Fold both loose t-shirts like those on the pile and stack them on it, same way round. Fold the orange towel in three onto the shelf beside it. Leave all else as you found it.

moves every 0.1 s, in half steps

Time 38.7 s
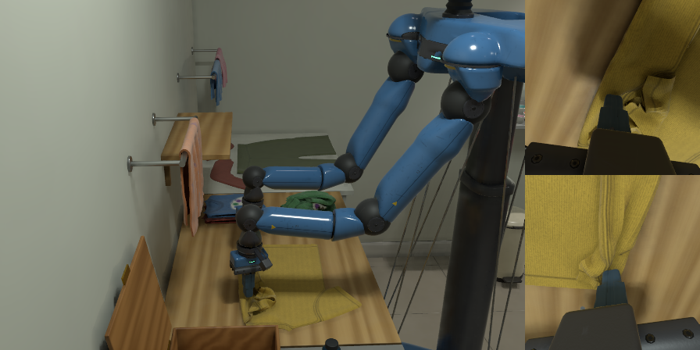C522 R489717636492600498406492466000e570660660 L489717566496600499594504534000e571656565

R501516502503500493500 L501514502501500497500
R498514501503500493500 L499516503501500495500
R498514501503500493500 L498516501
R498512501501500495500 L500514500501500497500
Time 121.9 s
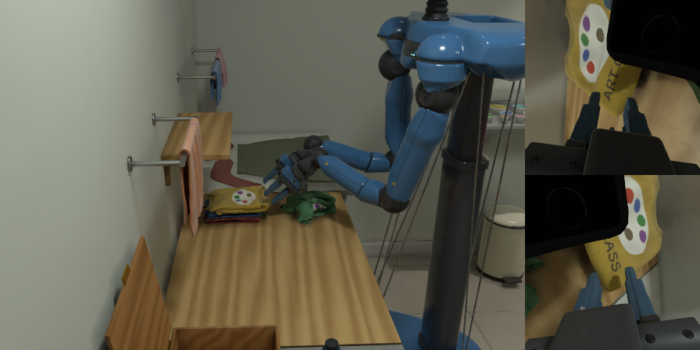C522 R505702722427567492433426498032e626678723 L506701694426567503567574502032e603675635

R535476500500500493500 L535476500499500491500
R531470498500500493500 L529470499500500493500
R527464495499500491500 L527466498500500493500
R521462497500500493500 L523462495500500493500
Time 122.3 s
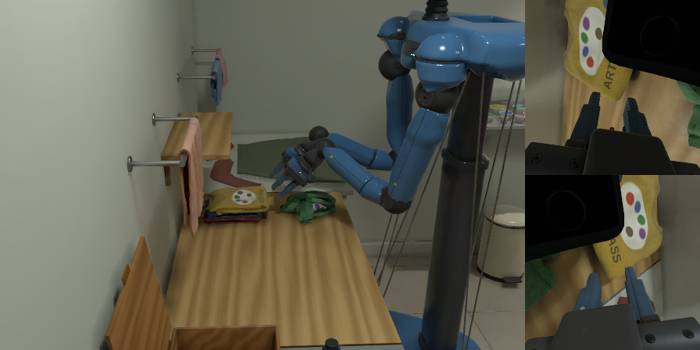C522 R512694722431572492428430498032e629678723 L513694694430571503572570502032e604675634

R517464497501500495500 L516462495500500493500
R511468496501500495500 L512468497499500494500
R507474496500500496500 L508474498500500496500
R503484498 L503484498
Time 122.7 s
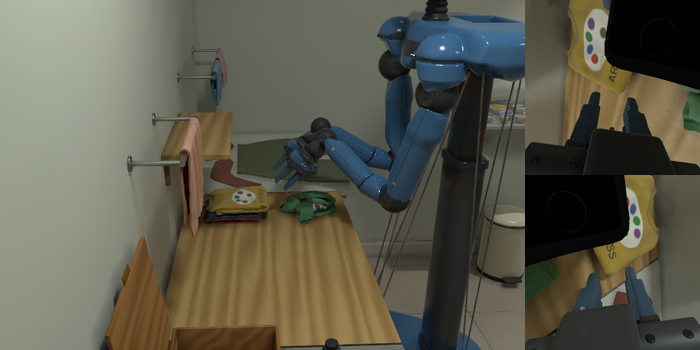C522 R514688721433574493426433498032e627678723 L515688693433574503574567502032e604675635

hold
hold
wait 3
L499500503
hold
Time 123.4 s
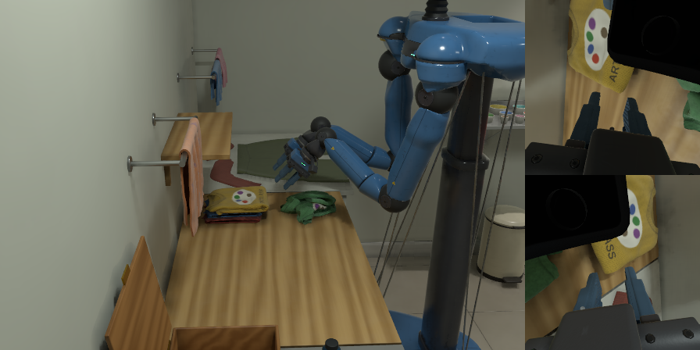C522 R514688721433574493426433498032e626678723 L515688693433574503574567502032e603675635

L500500500
hold
hold
R505504501500500493518 L503496486500498500538
R514510503501500486500 L507492473499498503500
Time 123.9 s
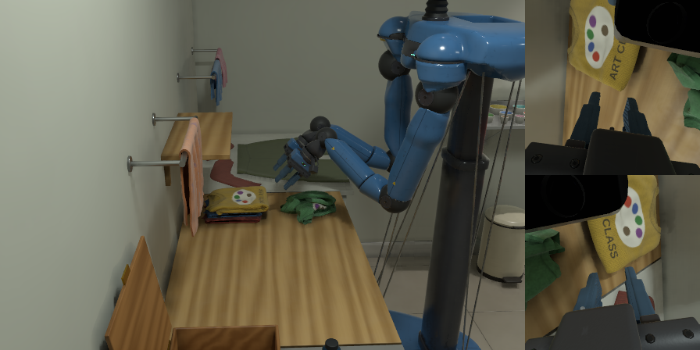C522 R515688721435575493425434498032e625678723 L515687692433574503574567503032e604675635

R518516506500500481500 L510488462
R521522504501500478500 L512484453500500504500
R523526503501500474500 L515480447500498504500
R524532504500502472500 L516480441500498504500
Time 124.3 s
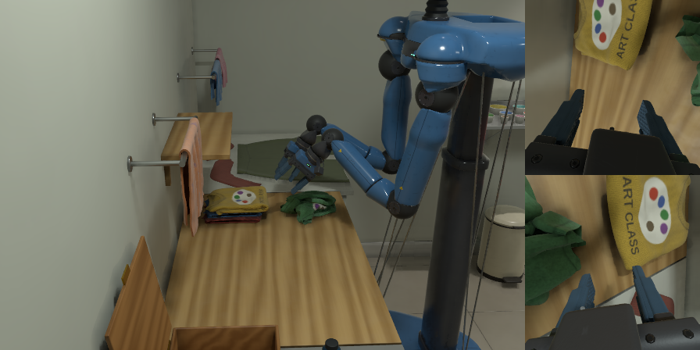C522 R520694722450586493414450498050e621679723 L519683680431572502572569504070e608677629

R525536506500502469500 L516480437500498504500
R522538505500500469500 L516480434500498504500
R520540502500500469500 L516480437500496504500
R519540500501500471500 L515480440500496504500
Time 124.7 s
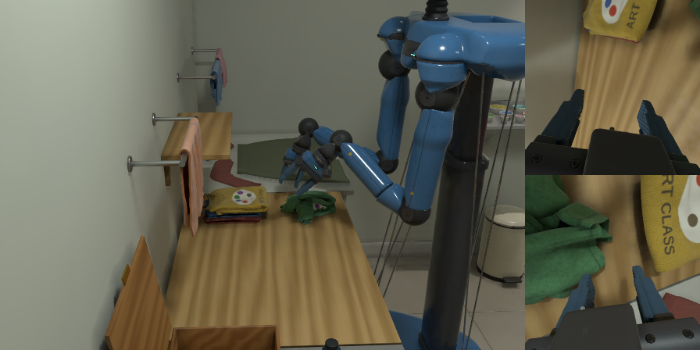C522 R525703723471596494404471498050e615679724 L522679666428570502569572505070e615678620

R517538501502500473500 L515480444500498504500
R513536502502500476500 L514482450499498505500
R509532499500500481500 L510486459500498504500
R507526500501498486500 L507490470
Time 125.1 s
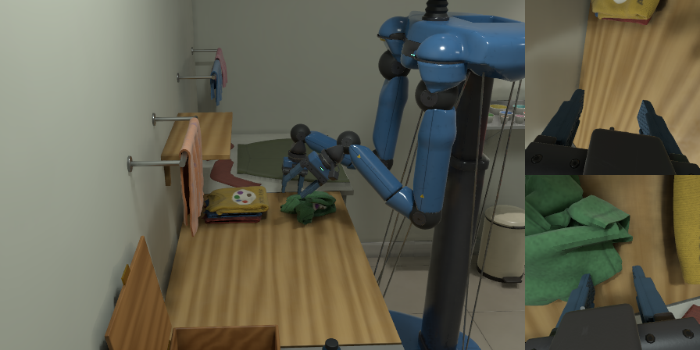C522 R527710723487599495401487498050e610678724 L525676656426567501567574506070e622679615

R504514500499498491500 L504494484
L501498495498500501500
L500500500
hold
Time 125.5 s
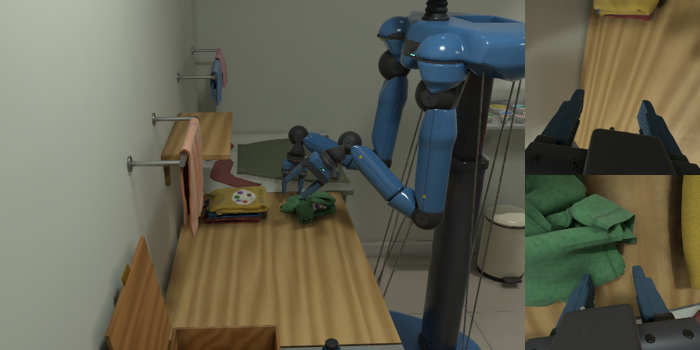C522 R528711723490599494401490497050e609678724 L525675655426567501567574506070e623679614

hold
hold
R500504500501500497500
R500510500500500496500
R500514500501500495500
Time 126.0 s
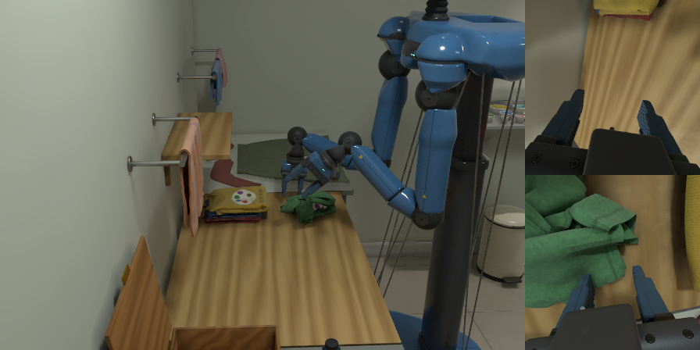C522 R528713723492600494400492497050e609678724 L525675655426567501567574506070e623679614

R500516500500500493500
R500518500499500491500
R501518502501500490500
R498518501501500490500
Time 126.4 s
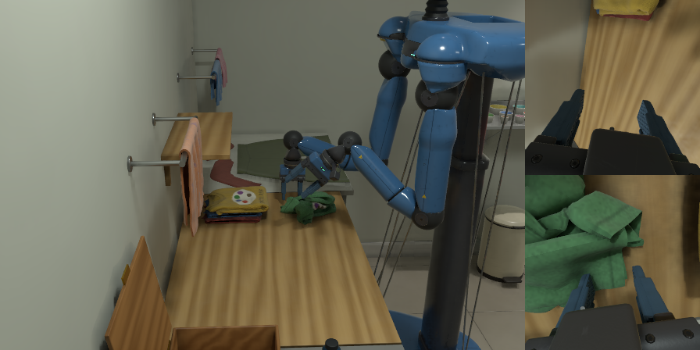C522 R528717724499600495400499497050e606678724 L525675655426567501567574506070e623679614

R498518501500500488500
R500518500501498490500
R500516500500498493500
R500514500500500493500
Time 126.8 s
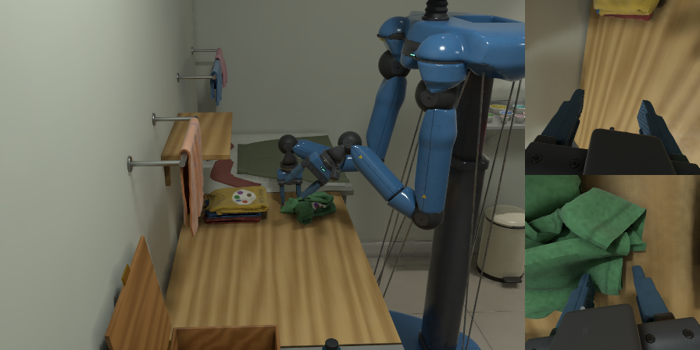C522 R527721724506600495400506496050e602678724 L525675655426567501567574506070e623679614

R501512502
R500508500501500497500
R502504499499500498492
R504504500
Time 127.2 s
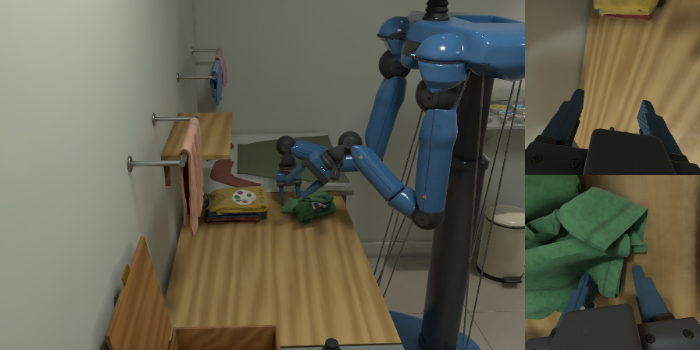C522 R527721724509599495400509496050e600677724 L525675655426567501567574506070e623679614

R507504500502500499485
R510504501501500497500
R508504502501500497489
R508504502
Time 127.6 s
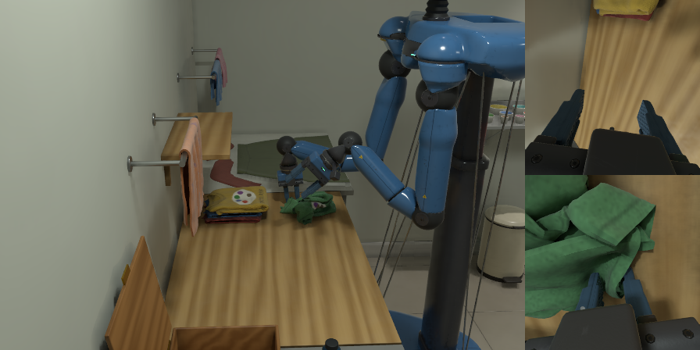C522 R529721724511599495401511496028e601677724 L526675655426567501567574506070e623679614

R507504500501500502490
R509504499
R507504500501500502494
R510504501500500500500
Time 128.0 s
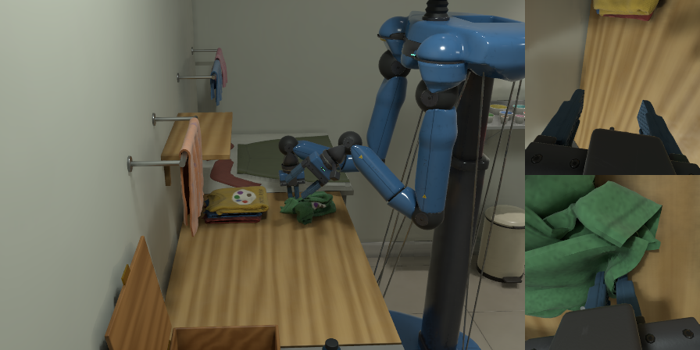C522 R531721724511599495401510496014e603678724 L525675655426567501567574506070e623679614

R510504501500500500494
R510504501
R510504501
hold
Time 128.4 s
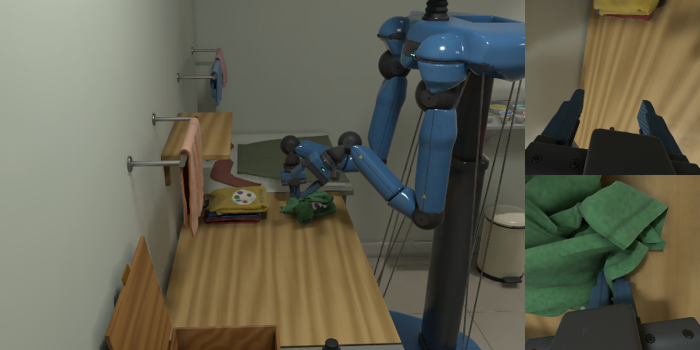C522 R532721724511599495401510496008e604678724 L525675655426567501567574506070e623679614

R507504500
hold
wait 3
R503502501 L500498500
R503494501e503490501 L500490500e500490500
